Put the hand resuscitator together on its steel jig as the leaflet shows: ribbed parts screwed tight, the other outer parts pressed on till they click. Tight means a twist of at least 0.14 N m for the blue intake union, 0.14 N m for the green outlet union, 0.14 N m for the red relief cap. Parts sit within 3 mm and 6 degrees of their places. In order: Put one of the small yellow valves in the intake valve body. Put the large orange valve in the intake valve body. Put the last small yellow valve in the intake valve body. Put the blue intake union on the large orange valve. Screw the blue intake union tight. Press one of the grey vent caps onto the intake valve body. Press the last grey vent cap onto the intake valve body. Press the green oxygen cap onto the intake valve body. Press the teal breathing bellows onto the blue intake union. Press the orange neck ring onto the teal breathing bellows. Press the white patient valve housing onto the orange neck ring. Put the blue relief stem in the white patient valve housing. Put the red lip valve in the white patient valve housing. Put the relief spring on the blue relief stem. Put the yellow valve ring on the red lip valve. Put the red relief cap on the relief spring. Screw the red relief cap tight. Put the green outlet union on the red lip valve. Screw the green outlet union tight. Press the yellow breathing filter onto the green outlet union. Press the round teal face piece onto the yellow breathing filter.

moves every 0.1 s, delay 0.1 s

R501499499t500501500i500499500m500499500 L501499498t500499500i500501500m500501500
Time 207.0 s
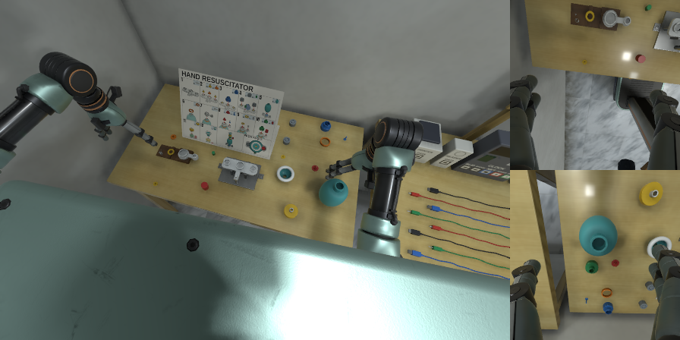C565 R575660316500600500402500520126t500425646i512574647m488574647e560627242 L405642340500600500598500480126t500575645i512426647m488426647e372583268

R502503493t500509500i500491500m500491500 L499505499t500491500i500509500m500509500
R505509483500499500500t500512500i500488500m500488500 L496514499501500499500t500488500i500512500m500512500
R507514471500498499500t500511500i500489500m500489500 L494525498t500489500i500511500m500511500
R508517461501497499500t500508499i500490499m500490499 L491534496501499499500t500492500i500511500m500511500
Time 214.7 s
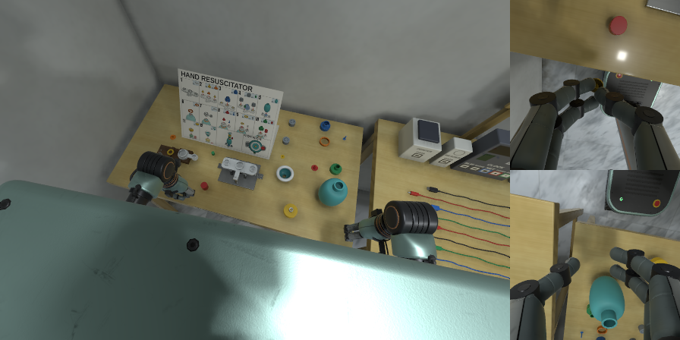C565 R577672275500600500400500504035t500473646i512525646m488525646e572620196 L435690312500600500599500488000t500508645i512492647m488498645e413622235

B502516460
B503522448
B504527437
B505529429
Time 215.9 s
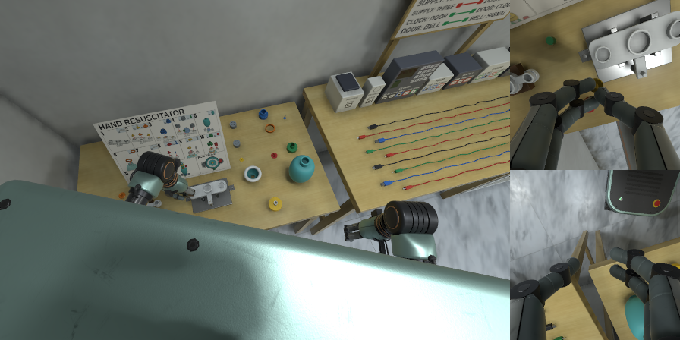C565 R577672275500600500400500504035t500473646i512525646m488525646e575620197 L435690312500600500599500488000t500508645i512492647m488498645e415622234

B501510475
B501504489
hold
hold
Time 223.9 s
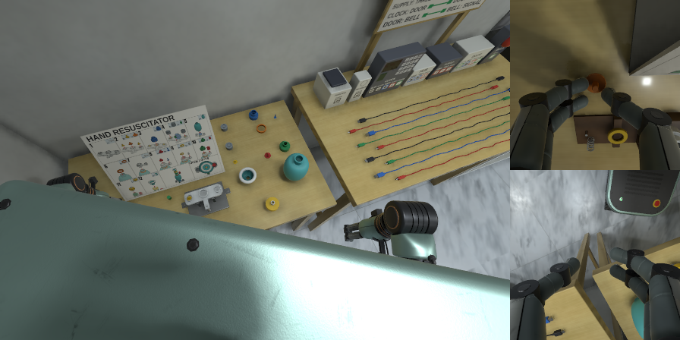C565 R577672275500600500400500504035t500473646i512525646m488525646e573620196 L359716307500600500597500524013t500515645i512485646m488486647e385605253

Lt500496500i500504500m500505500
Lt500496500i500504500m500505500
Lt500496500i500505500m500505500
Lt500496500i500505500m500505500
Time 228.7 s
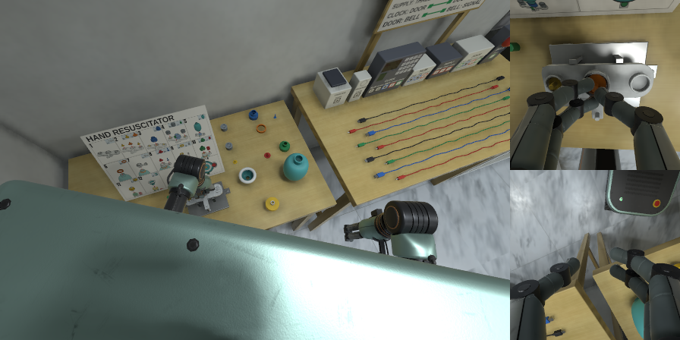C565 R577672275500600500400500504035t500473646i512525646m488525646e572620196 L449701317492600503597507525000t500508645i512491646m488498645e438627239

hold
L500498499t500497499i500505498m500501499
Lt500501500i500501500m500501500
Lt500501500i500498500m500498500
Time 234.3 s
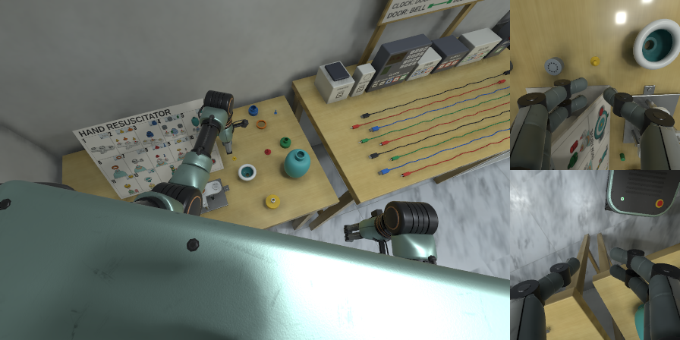C565 R577672274500600500400500504035t500473646i512525646m488525646e572620195 L473686359500600500522500403018t500518645i512484646m488483646e455620282

L502525500500503500500t500497499i500502499m500503499
L502525500501503500500t500502501i500498501m500499501
L502524500501504500500
L501523500500504500500t500502501
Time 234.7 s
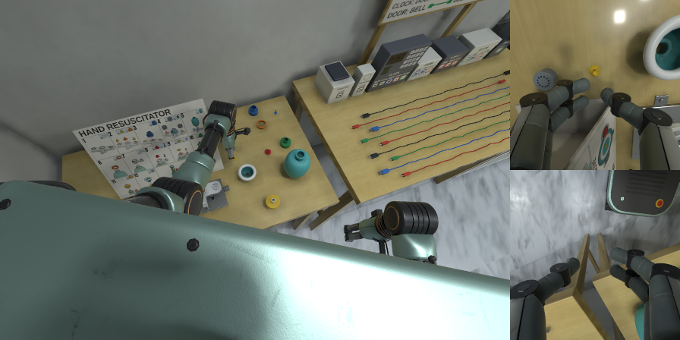C565 R577672274500600500400500504035t500473646i512525646m488525646e572620195 L474698360500600500517500402013t500515644i512486646m488486646e455619285

L500521499
L500516500
L499511499
L499506499
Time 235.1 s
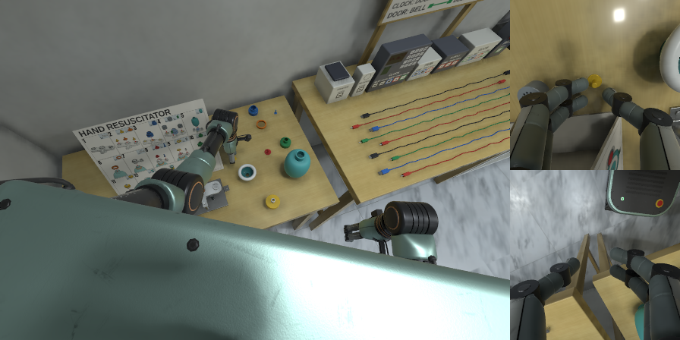C565 R577672274500600500400500504035t500473646i512525646m488525646e572620195 L475707360500600499514499401016t500517645i512484647m488484647e456617289

hold
hold
hold
Lt500496500i500505500m500506500
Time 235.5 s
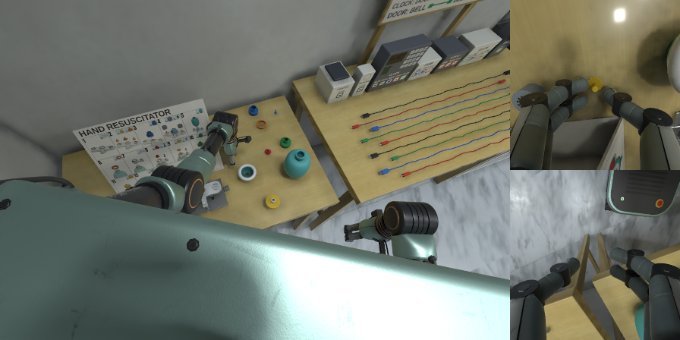C565 R577672274500600500400500504035t500473646i512525646m488525646e572620195 L475709360500600500514500401016t500517645i512484647m488484647e456616290

hold
Lt500495500i500505500m500506500
Lt500495500i500506500m500506500
Lt500496500i500505500m500506500
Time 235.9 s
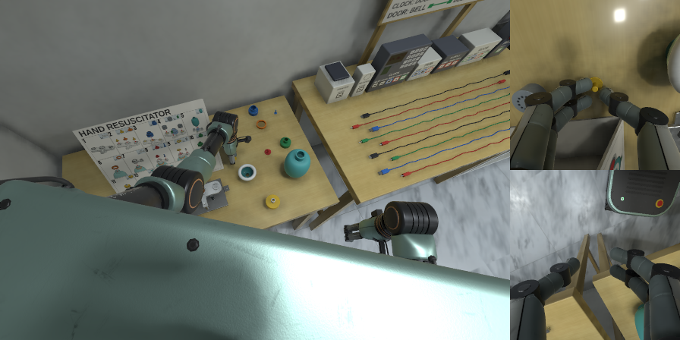C565 R577672274500600500400500504035t500473646i512525646m488525646e572620195 L475709360500600500514500401006t500513645i512489647m488490647e456616290

Lt500495500i500506499
L500494500t500499500i500502499m500501499
L500486502t500497498i500504498m500502498
L500475502t500494497i500506497m500504498
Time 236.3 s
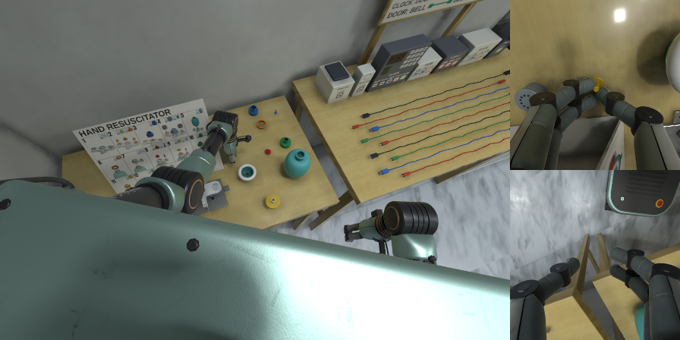C565 R577672274500600500400500504035t500473646i512525646m488525646e572620195 L475707360500600500514500401000t500510646i512492647m488495646e456616290

L500467499t500492496i500507497m500505498
L498464495t500493497
L495465489i500508497m500503499
L490470481
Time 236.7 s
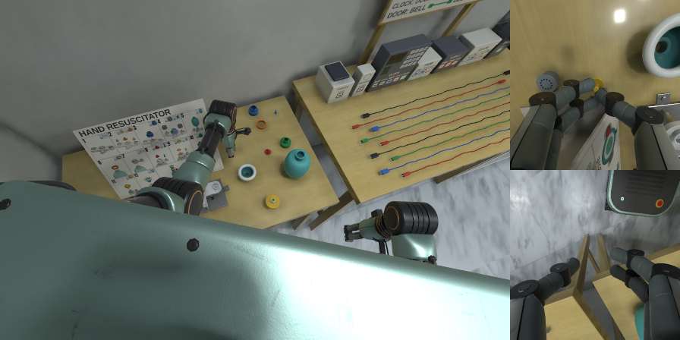C565 R577672274500600500400500504035t500473646i512525646m488525646e572620195 L474694359500600500514500401000t500508645i512492647m488498645e455619285

L486478473500499499500
L482488464
L478497457
L476501452
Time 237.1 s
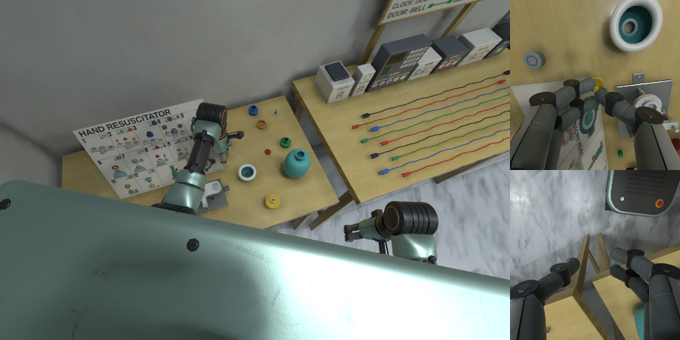C565 R577672274500600500400500504035t500473646i512525646m488525646e572620195 L468686347501600501515500401000t500508645i512492647m488498645e452625271

L477499450
L480496453499501501500
L484494462
L490497473
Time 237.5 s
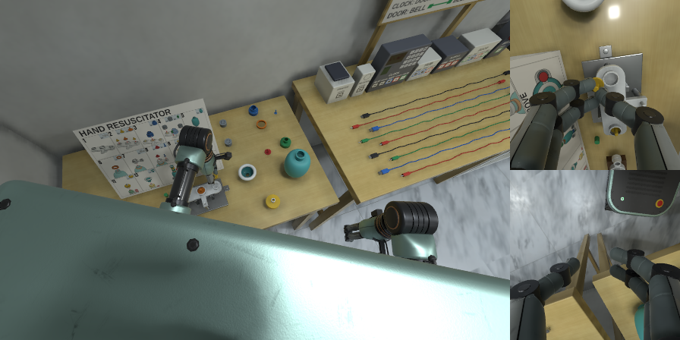C565 R577672274500600500400500504035t500473646i512525646m488525646e573620195 L459685328500600500514500401000t500508645i512493647m488498645e445628252

L496502487
L499504497
L499503501
hold
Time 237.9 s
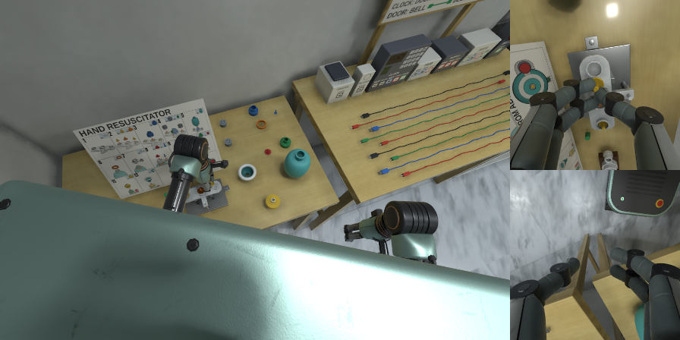C565 R577672275500600500400500504035t500473646i512525646m488525646e572620195 L458686323500600500514500401000t500508645i512493647m488498645e442628245

hold
L500499499
L502502499
L504507500
L506511501
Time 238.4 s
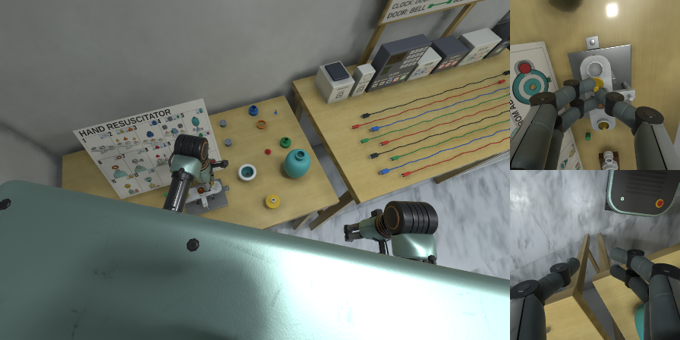C565 R577672275500600500400500504035t500473646i512525646m488525646e572620195 L458686323500600500514500401000t500508645i512493647m488498645e442628245

L506512501
L504511500
L501508500
L499506500
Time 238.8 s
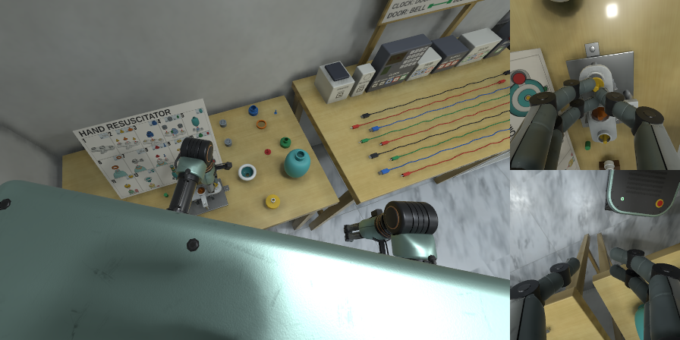C565 R577672274500600500400500504035t500473646i512525646m488525646e572620195 L460691323500600500514500401000t500508645i512493647m488498645e445628246

L499505500
L499504499
hold
hold
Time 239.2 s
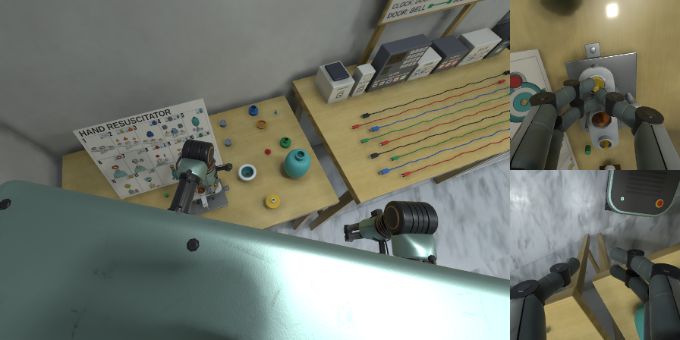C565 R577672274500600500400500504035t500473646i512525646m488525646e572620195 L460694324500600500514500401000t500508645i512493647m488498645e445628246

hold
R505494504500501500500t500492500i500508500m500508500 L500499499t500497499i500504498m500501499
R512490508500502500500 L500498499t500501500i500501500m500501500
R524495514500503500500 L500498500t500502500i500498500m500498500
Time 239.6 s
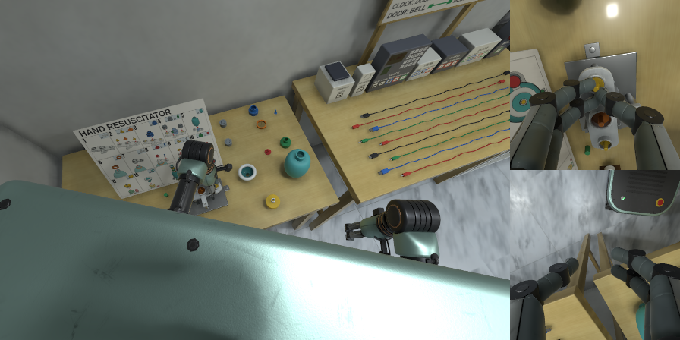C565 R579671276500600500400500505042t500470646i512529647m488529647e574620196 L460694323500600500514500401000t500508645i512492647m488498645e445628246

R534503519499505501500 Lt500503500i500497500m500497500
R540506521499507501500 L500498500t500503500i500496500m500495500
R543504521500509500500 L500497499t500508500i500492500m500488501
R542500519501510499500 L499490499t500516501i500485500m500480502
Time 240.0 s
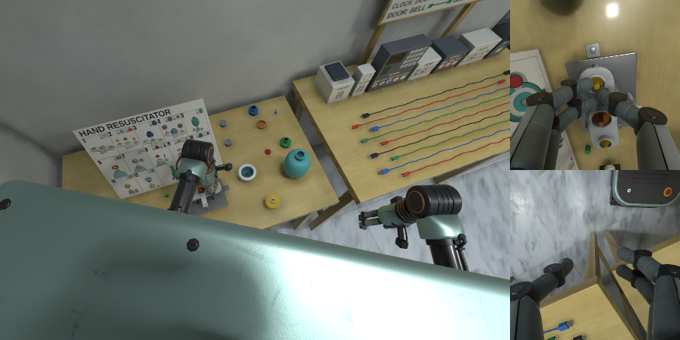C565 R593672284499600499401499513050t500466646i512533646m488533646e591617204 L460693324500600500514500401003t500512645i512489647m488495645e444628246

R540496517501510499500 L497483497t500513501
R533494514501508499500 L489478492501501500500t500508500m500488501
R525494510501507500500 L480476484501502500500m500494500
R513496504 L472477476501503500500
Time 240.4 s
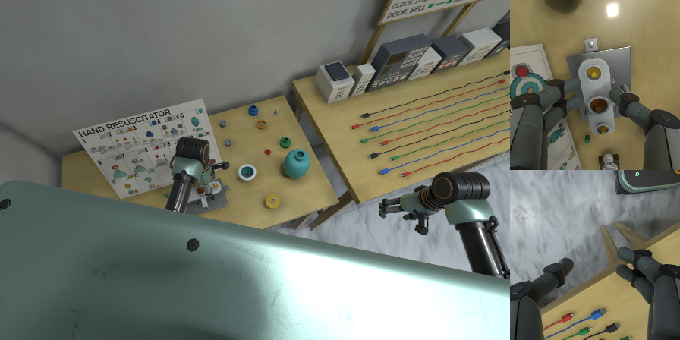C565 R609671291500600499403500526051t500466646i512533646m488533646e604611211 L457686321500600501513501401033t500526646i512475647m488477647e442628244

L468479470500505500500
L471480467500507500500
L476480467500508500500
R499499500 L484483473499507500500
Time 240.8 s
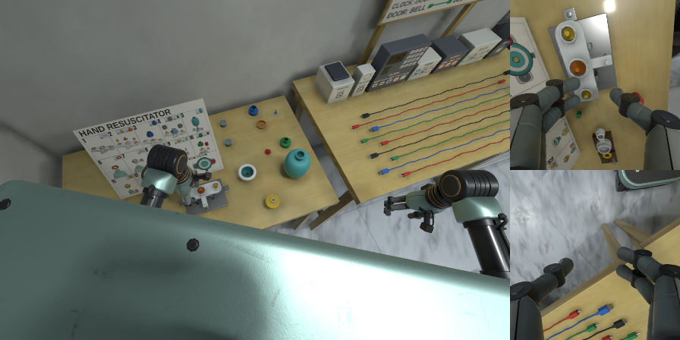C565 R612670291500600500404500528051t500466646i512533646m488533646e607609212 L446677309500600502505502400035t500526645i512475647m488475646e427625233

L490485479498506500500
L495491488499504500500
hold
hold
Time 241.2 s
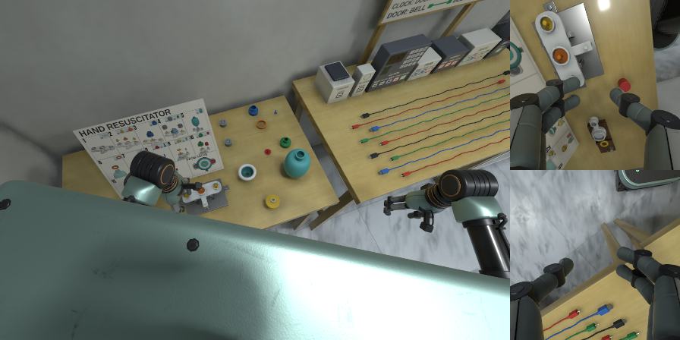C565 R611671292500600500404500528051t500466646i512533646m488533646e607610212 L442672302500600501497501400035t500526645i512475647m488475646e416620227

hold
hold
hold
R499499499
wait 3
B500499504
B501497511
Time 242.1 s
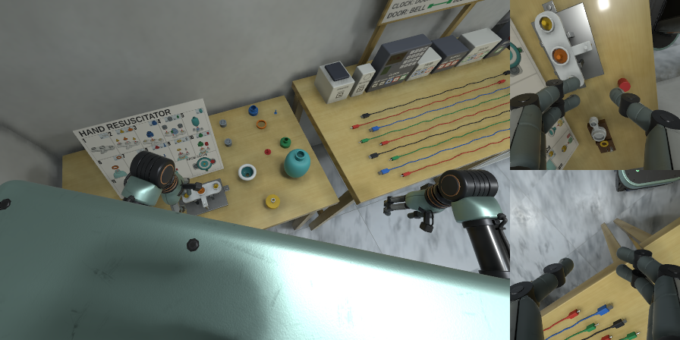C565 R611671292500600500404500528051t500466646i512533646m488533646e607610212 L442672302500600500497500400035t500526645i512475647m488475646e416620227

R499499500 B502495520
B504493528
B505492537
B505490544
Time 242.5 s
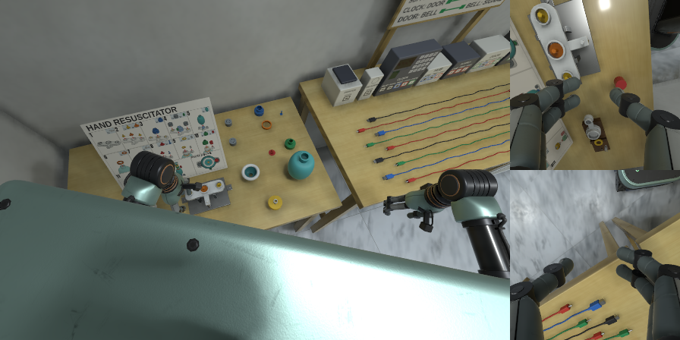C565 R611670292500600500404500528051t500466646i512533646m488533646e607610213 L442672302500600500497500400035t500526645i512475647m488475646e416620227

B505488550
B507487558
B508486564
B509484570
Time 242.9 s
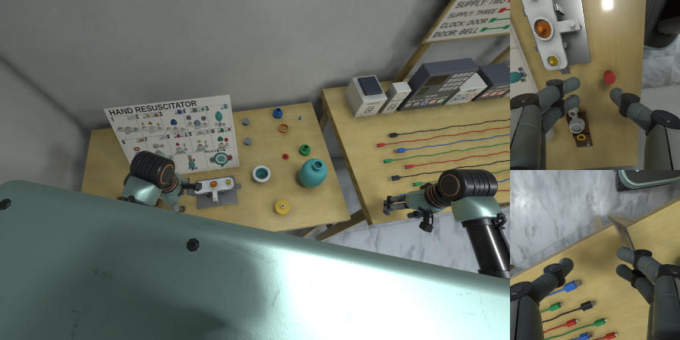C565 R611670292500600500404500528051t500466646i512533646m488533646e607610213 L442672302500600500497500400035t500526645i512475647m488475646e416620227

B509483575
B509483577
B510482581
B510481582
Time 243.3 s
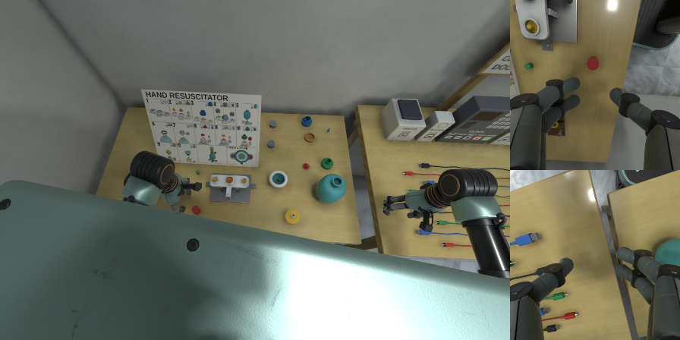C565 R611671292500600500404500528051t500466646i512533646m488533646e607610212 L442672302500600500497500400035t500526645i512475647m488475646e415620227

R499499499 B511481585
B510481584
B510481584
B510481586
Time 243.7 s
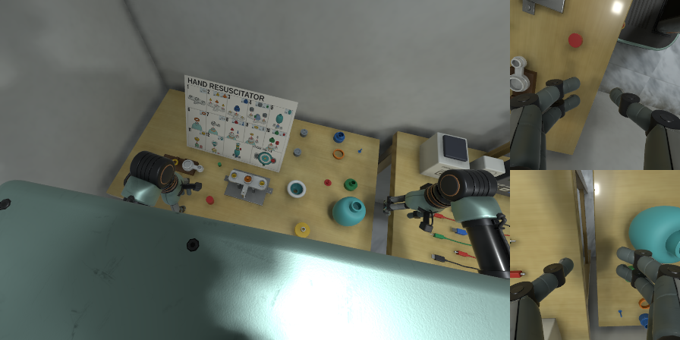C565 R611671292500600500404500528051t500466646i512533646m488533646e607610212 L442672302500600500497500400035t500526645i512475647m488475646e415620227

B511482582
B510482581
B509483575
B508484571
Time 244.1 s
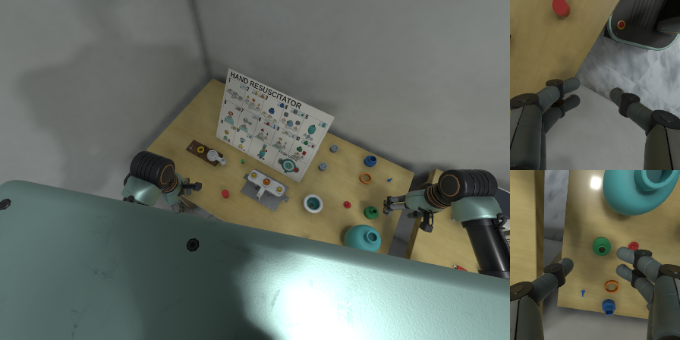C565 R611671292500600500404500528051t500466646i512533646m488533646e607610212 L442672302500600500497500400035t500526645i512475647m488475646e416620227

B508485565
B507486559
B507488554
B506489547
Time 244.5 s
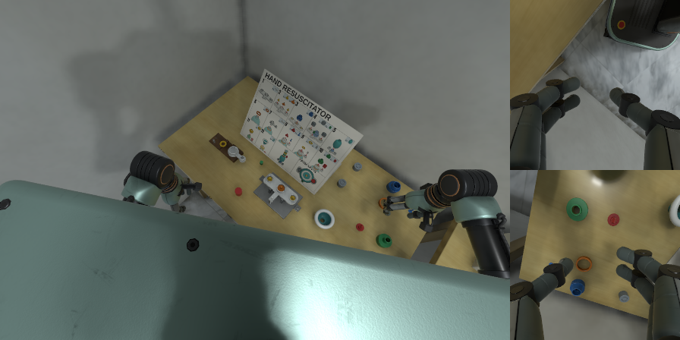C565 R611671292500600500404500528051t500466646i512533646m488533646e607610212 L442672302500600500497500400035t500526645i512475647m488475646e415620227

B505491540
B503493531
B502495524
B501496515
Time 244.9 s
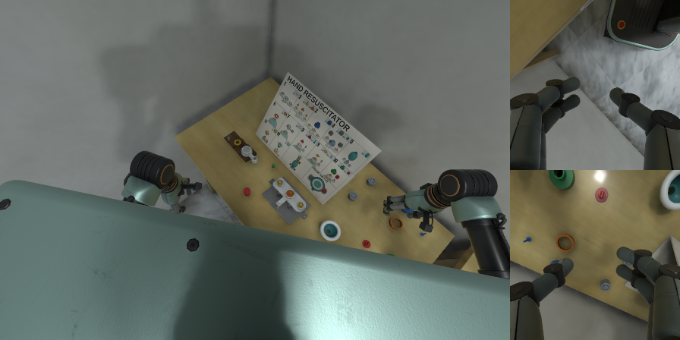C565 R611671292499600500404500528051t500466646i512533646m488533646e606610212 L442672302500600500497500400035t500526645i512475647m488475646e415620227

hold
hold
hold
hold
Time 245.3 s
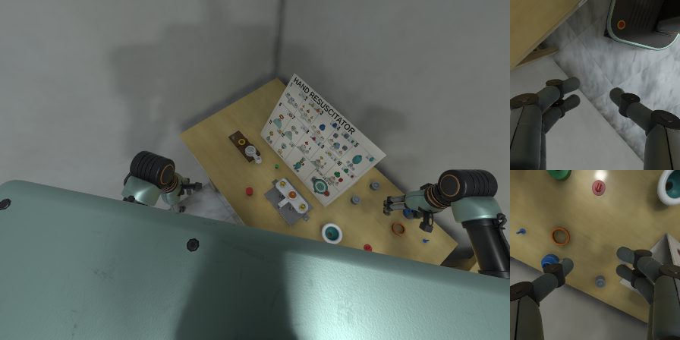C565 R611671292500600500404500528051t500466646i512533646m488533646e607610212 L442672302500600500497500400035t500526645i512475647m488475646e416620227

R507503503
R516508507500501500500
R525514511
R532518513501501499500
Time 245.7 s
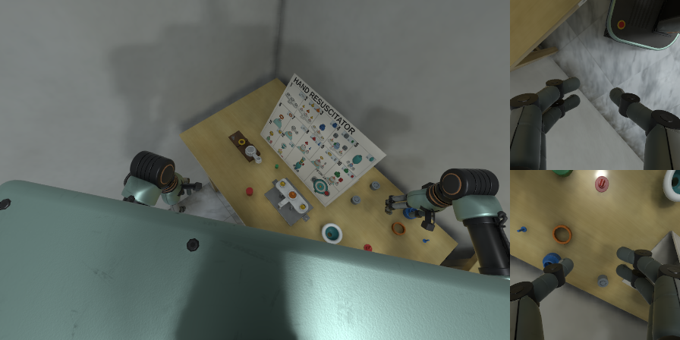C565 R615672293500600500404500528051t500466646i512533646m488533646e607610214 L442672302500600500497500400035t500526645i512475647m488475646e416620227

R536520514501502499500
R537520512
R536520510500501499500
R535520508
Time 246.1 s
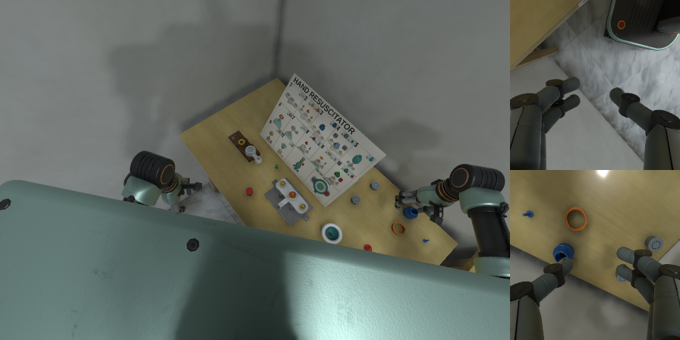C565 R629681299500600500405499530051t500466646i512533646m488533646e607611223 L442672302500600500497500400035t500526645i512475647m488475646e416620227

R532519506501501499500
R530519504
R526517502500501499500
R519514500
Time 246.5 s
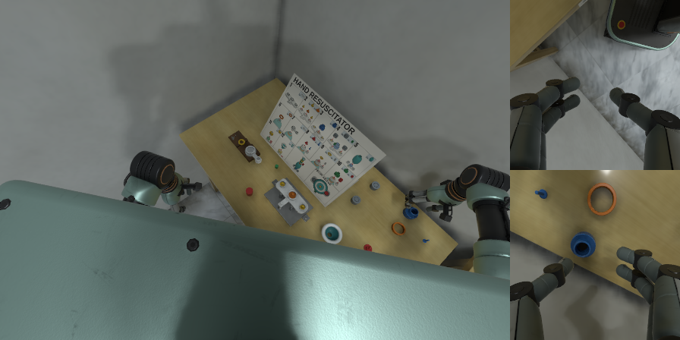C565 R643690302500600501405500532051t500466646i512533646m488533646e607611234 L442672302500600500497500400035t500526645i512475647m488475646e416620227

R511508499500500500500
hold
hold
hold
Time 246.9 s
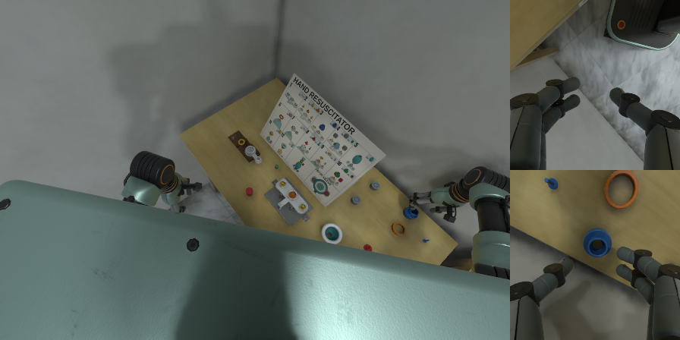C565 R649694302499600500405499532051t500466646i512533646m488533646e607610239 L442672302500600500497500400035t500526645i512475647m488475646e415620227

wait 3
R499499500
hold
R499498500
hold
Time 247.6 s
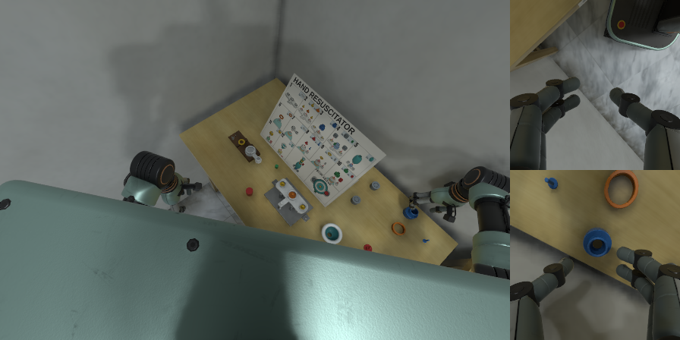C565 R649694302500600500405500532051t500466646i512533646m488533646e607610239 L442672302500600500497500400035t500526645i512475647m488475646e416620227

hold
R498504498500497500500
R497508497500494500500
R496510496500493499500
R497511496500493499500
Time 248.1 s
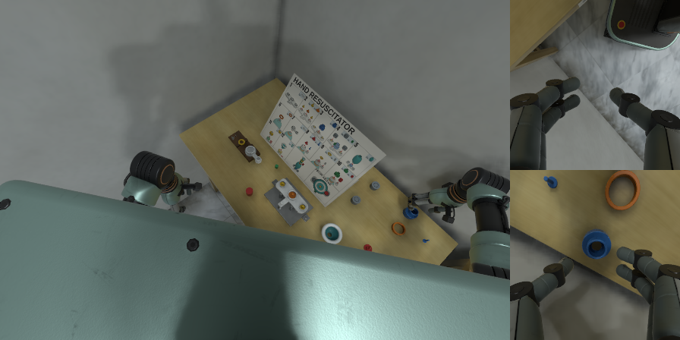C565 R648696302500600500404500528051t500466646i512533646m488533646e607610239 L442672302500600500497500400035t500526645i512475647m488475646e416620227

R498517498
R499522500
R499521499
R499516499
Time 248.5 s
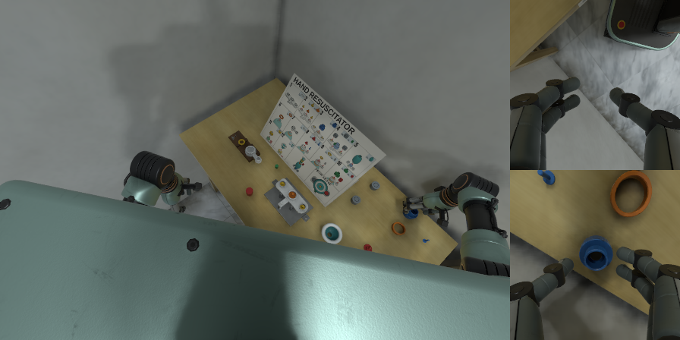C565 R648703301500600500402500522051t500466646i512533646m488533646e604611243 L442672302500600500497500400035t500526645i512475647m488475646e416620227

R499508499
hold
hold
hold
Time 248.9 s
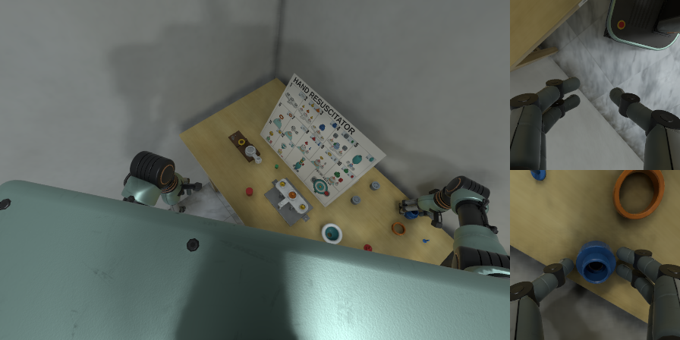C565 R648708301500600500402500522051t500466646i512533646m488533646e603611246 L442672302500600500497500400035t500526645i512475647m488475646e416620227

Rt500505500i500496500m500496500
Ri500495500m500495500
Rt500505500
Rt500506500i500495500m500495500
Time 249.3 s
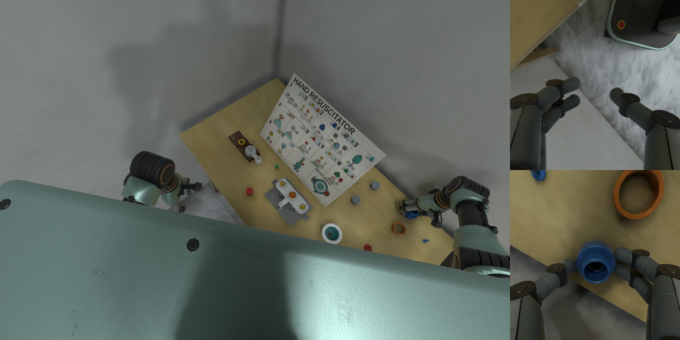C565 R648708301500600500402500522043t500469646i512530647m488530647e603611246 L442672302500600500497500400035t500526645i512475647m488475646e416620227

Rt500506500i500495500m500495500
Rt500500499i500501500m500499500
Rt500512496i500492498m500492498
Rt500523491i500483495m500484495
R500498500t500531487i500476492m500477492
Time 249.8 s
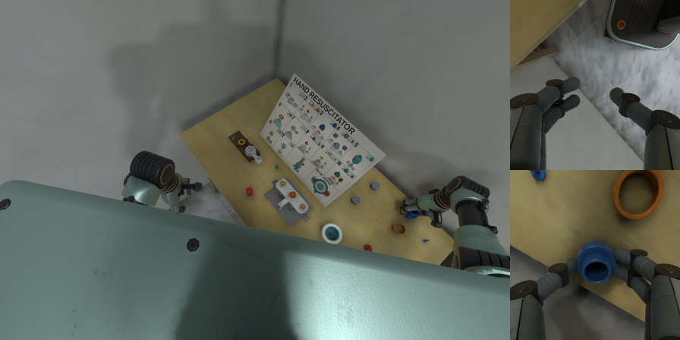C565 R648708301500600500402500522038t500473645i512528647m488527647e603611246 L442672302500600500497500400035t500526645i512475647m488475646e416620227

R498491500500499500500t500529488m500477492
R495485500500497500500i500476492m500476492
R483485501499492500500
R471488502498487501500
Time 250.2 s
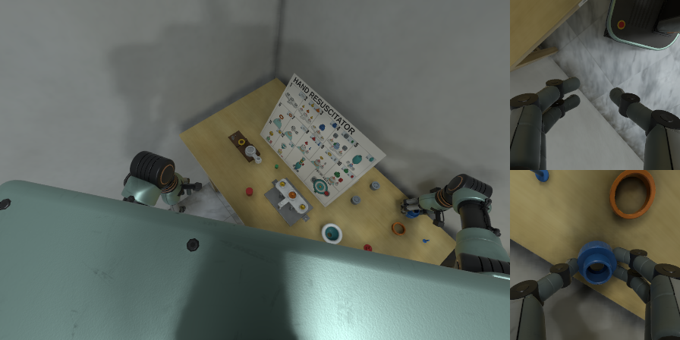C565 R646704301500600500402500519036t500474645i512528646m488527646e604612243 L442672302500600500497500400035t500526645i512475647m488475646e416620227

R462492502498483501500
R461496502499483501500
R459497501499483502500
R459497499499482502500
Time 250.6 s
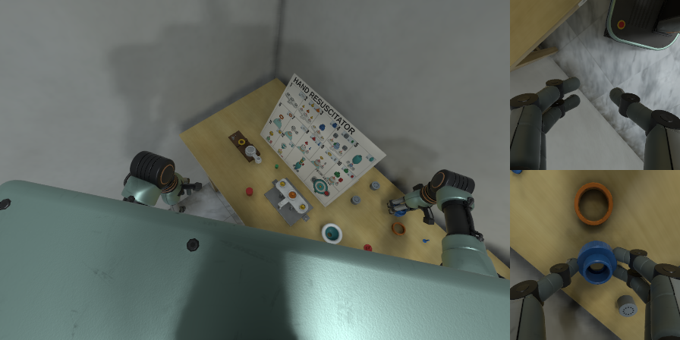C565 R631702302500600497400499495036t500474645i512528646m488527646e599616237 L442672302500600500497500400035t500526645i512475647m488475646e416620227

R460496498499482501500
R458495497499482501500
R459493496500483501500
R459491495500483501500
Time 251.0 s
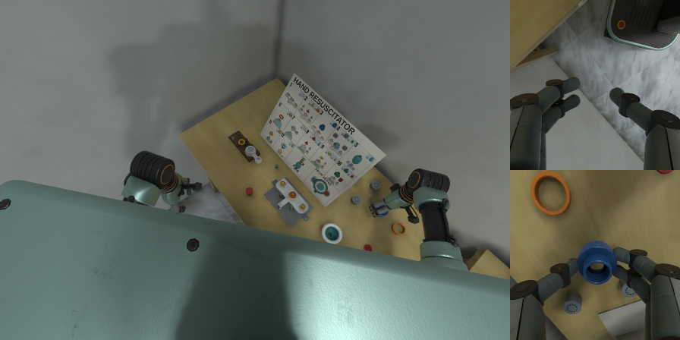C565 R613700302499600496405498469036t500474645i512528646m488527646e591621232 L442672302500600500497500400035t500526645i512475647m488475646e416620227

R457488493501482501500
R458485492501483500500
R458481489501483500500
R457478487501483500500
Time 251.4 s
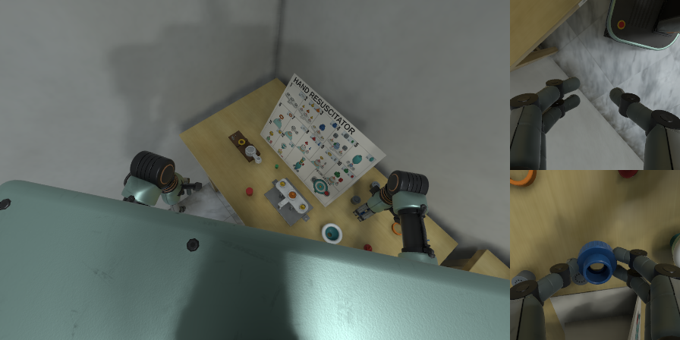C565 R596695299500600497416498446036t500474645i512528646m488527646e581625225 L442672302500600500497500400035t500526645i512475647m488475646e416620227

R459477485502483500500
R463480484502485500500
R472491486501488500500
R482502489501492500500
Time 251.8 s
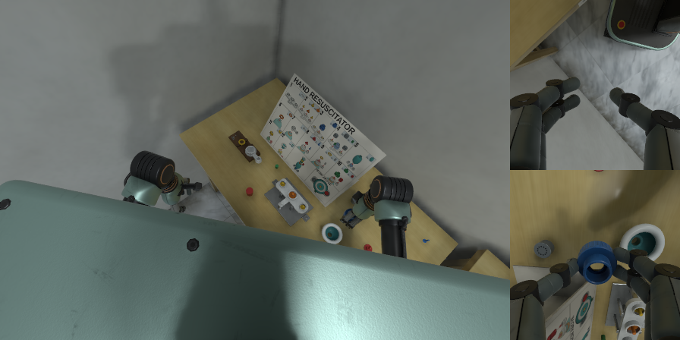C565 R580686293500600500431500428036t500474645i512528646m488527646e568627216 L442672302500600500497500400035t500526645i512475647m488475646e416620227

R492505494
hold
R500500500
hold
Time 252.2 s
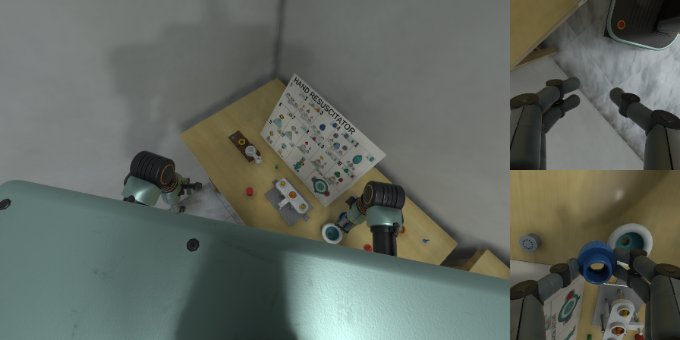C565 R576688291500600500434500425036t500474645i512528646m488527646e562627213 L442672302500600500497500400035t500526645i512475647m488475646e416620227

hold
R500494499e501495501 L500494499e500495500
R500486499e501487501 L500486499e500487500
R500481500e501480501 L500480499e500480500
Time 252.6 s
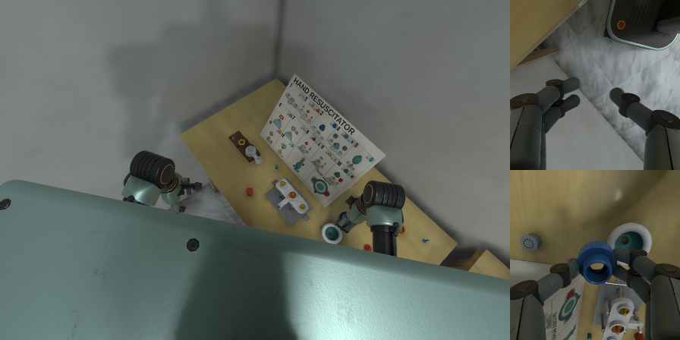C565 R576687291500600500434500425036t500474645i512528646m488527646e562628213 L442672302500600500497500400035t500526645i512475647m488475646e416621227

R500481499e501480501 L500481499e500480500
R500486499e501486500 L500487499e500486500
hold
hold
